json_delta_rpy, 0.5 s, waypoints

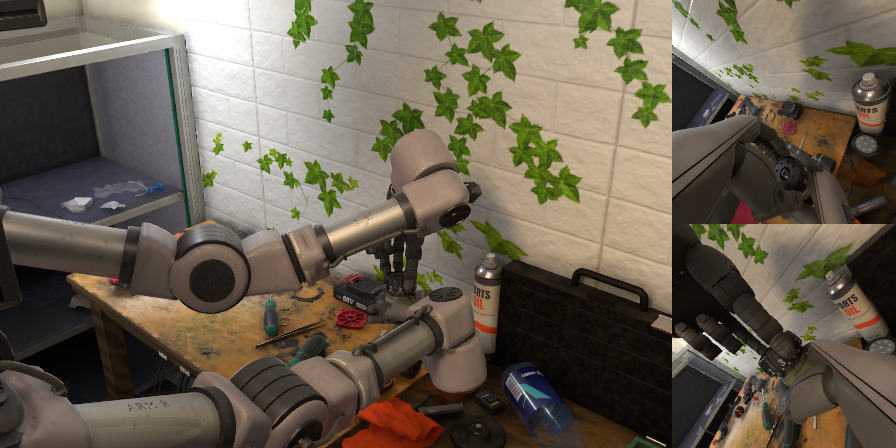R 621 177 853, -47 87 -15, 88 44 -15, 2, tips 28 65 99, 26 106 124, 5 57 121, -11 54 122, -40 102 103. L 658 145 911, -13 -15 -98, -22 -96 17, 44, tips 15 -17 124, 23 -75 125, 5 -76 125, -12 -42 56, -28 -39 51. Base. Camera 97 -654 1462, 44 79 -43, 86 -50 -3

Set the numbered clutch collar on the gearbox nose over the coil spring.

{"right": {"position": {"x": 0.0, "y": -0.1, "z": 0.2}, "rotation": {"roll": -0.2, "pitch": -0.1, "yaw": 0.0}, "grip": 0.00, "thumb": {"thumb_x": 0.3, "thumb_y": 19.2, "thumb_z": -25.8}, "index": {"index_x": -0.1, "index_y": -0.1, "index_z": 0.0}, "middle": {"middle_x": 0.0, "middle_y": -7.4, "middle_z": -2.6}, "ring": {"ring_x": 0.1, "ring_y": -0.1, "ring_z": 0.0}, "little": {"little_x": 0.0, "little_y": -0.5, "little_z": 0.6}}, "left": {"position": {"x": -2.2, "y": 1.3, "z": 0.2}, "rotation": {"roll": 0.2, "pitch": 0.1, "yaw": -0.8}, "grip": 0.30, "thumb": {"thumb_x": 4.0, "thumb_y": -36.3, "thumb_z": -11.1}, "index": {"index_x": -1.9, "index_y": 19.1, "index_z": -4.6}, "middle": {"middle_x": 0.0, "middle_y": 18.2, "middle_z": -5.8}, "ring": {"ring_x": 0.2, "ring_y": 0.8, "ring_z": 0.5}, "little": {"little_x": 0.2, "little_y": -0.1, "little_z": -0.1}}}
